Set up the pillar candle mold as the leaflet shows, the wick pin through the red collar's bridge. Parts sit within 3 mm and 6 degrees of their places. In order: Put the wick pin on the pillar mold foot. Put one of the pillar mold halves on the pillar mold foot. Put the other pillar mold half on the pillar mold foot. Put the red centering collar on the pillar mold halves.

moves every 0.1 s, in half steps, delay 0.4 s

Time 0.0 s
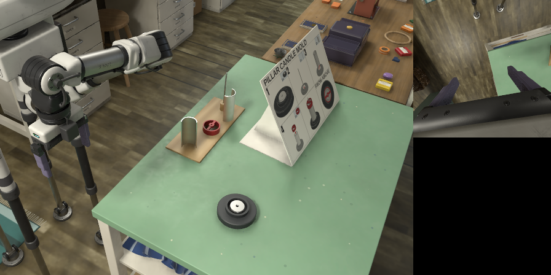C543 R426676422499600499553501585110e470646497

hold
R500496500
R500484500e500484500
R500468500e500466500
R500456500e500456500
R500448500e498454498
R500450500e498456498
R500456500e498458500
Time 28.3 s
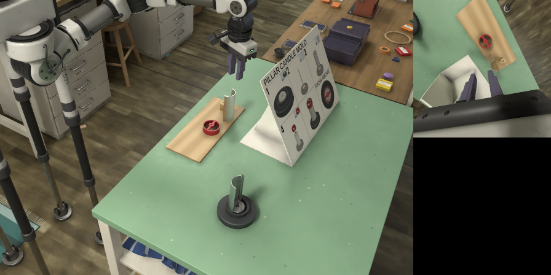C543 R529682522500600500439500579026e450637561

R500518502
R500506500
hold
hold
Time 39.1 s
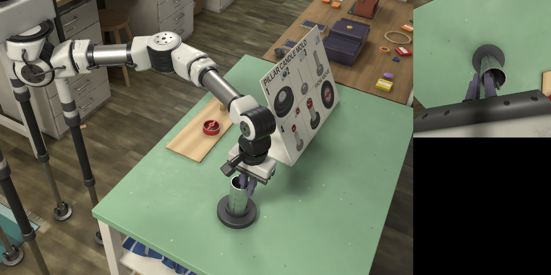C543 R535708428500600500417500556011e479649499

R500422502
R498410506500498500540
R494418520500494500540
R491436540500486500540
R485460560502474500540
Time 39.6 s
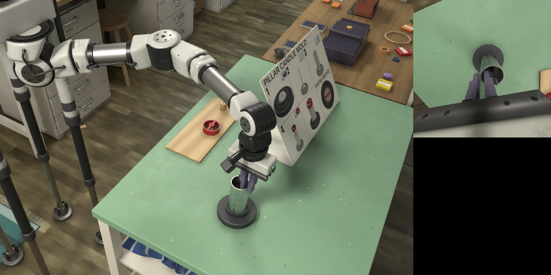C543 R535704428500600500417500556011e478646499

R480480577502464502540
R478492587500462502540
R478496591500462500530
R476498591500462500500
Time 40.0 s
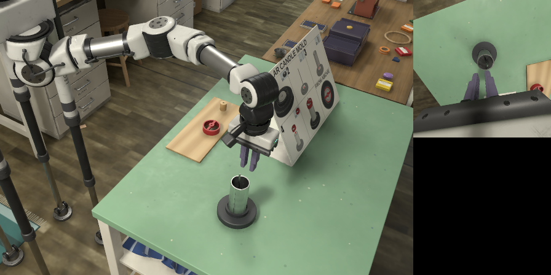C543 R534687433500600500414501552021e477638502

R476498591500462502500
R478496593500460502500
R478496593500460500500
R476496591500462500500
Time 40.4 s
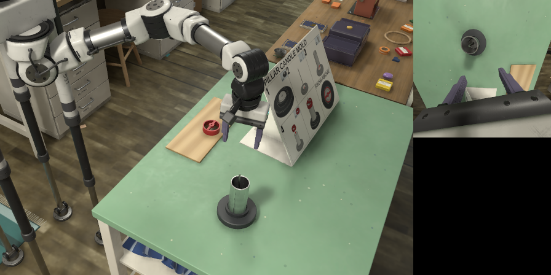C543 R529683451500600500404500527079e473634520

R476498591500462502500
R478500587502462502500
R480504583502462502500
R482510578500462500500
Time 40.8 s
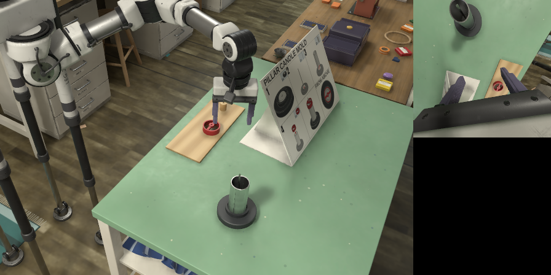C543 R524683471501600500400501497080e465631538

R482518572500462500500
R484526566500462500500
R485532560500462500500
R487540554500470502500
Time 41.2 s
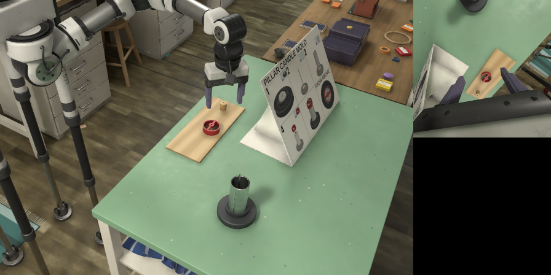C543 R519683489500600500405500469080e455629552

R487552550500480502500
R489574546500490500500
R491590540
R493594528
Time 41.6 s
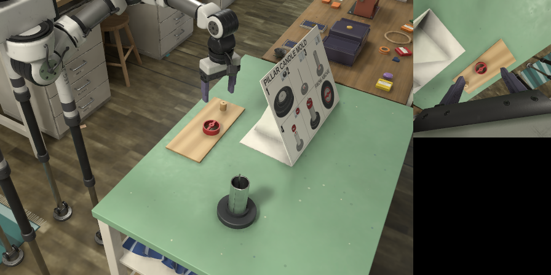C543 R516688504500600500418500443080e446630562

R496588516
R498568506
R500544502
R500522500
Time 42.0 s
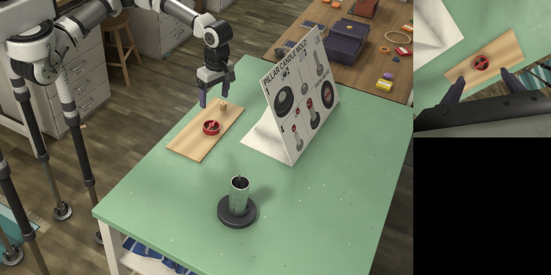C543 R513706515500600500424500435080e442639569

hold
hold
hold
R500516500
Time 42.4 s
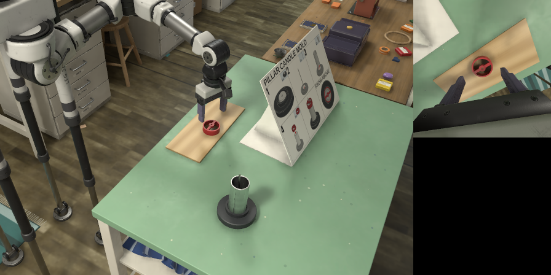C543 R513719516500600500424500436080e442644570

R500536500502500500500
R500546498
R500544498
R500538500
